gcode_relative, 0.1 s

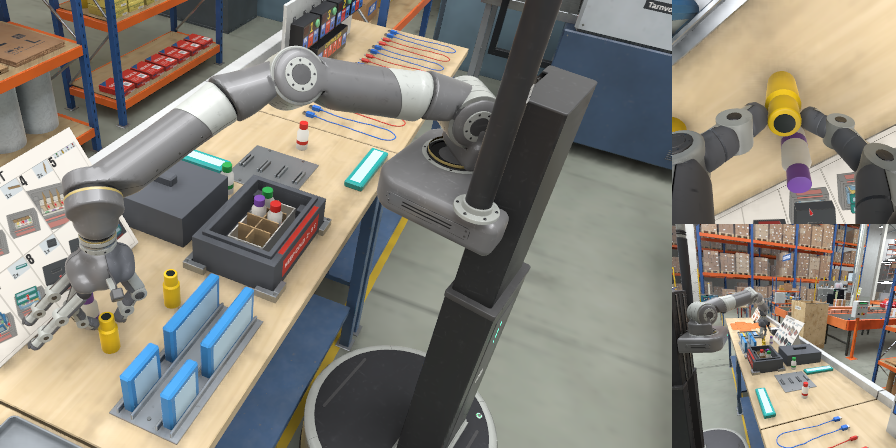R 410 666 87, 2 3 -100, 42 91 4, 25, tips 0 -25 175, 30 124 157, 0 23 177, -30 124 157. Base. Camera -308 1117 965, 39 -69 -61, -81 -57 12

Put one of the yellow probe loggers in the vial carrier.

G91 G1 X0.0 Y0.0 Z0.0 A0.0 B0.0 C0.0 S7.8
M100 (thumb) 0.0 1.7 -0.5
M100 (index) 0.0 -2.4 2.3
M100 (middle) 0.0 -3.0 -0.9
M100 (ring) 0.0 -2.2 1.6
